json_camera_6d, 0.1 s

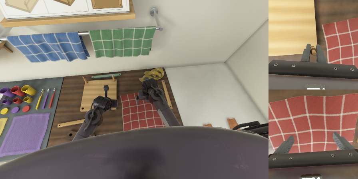R 83 80 777, 0 50 87, 99 -12 7, 110. L -150 89 744, 3 9 100, 100 7 -4, 15. Base. Head -8 60. Camera 1557, 0 -50 -87
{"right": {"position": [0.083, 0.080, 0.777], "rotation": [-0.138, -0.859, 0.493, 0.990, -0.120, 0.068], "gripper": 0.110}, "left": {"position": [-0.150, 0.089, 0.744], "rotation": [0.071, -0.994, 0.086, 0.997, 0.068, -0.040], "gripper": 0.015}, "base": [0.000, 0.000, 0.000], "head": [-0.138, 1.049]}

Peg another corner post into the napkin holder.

{"right": {"position": [0.083, 0.080, 0.776], "rotation": [-0.138, -0.859, 0.494, 0.990, -0.120, 0.068], "gripper": 0.110}, "left": {"position": [-0.149, 0.094, 0.756], "rotation": [0.070, -0.994, 0.083, 0.997, 0.067, -0.041], "gripper": 0.000}, "base": [0.000, 0.000, 0.000], "head": [-0.138, 1.049]}
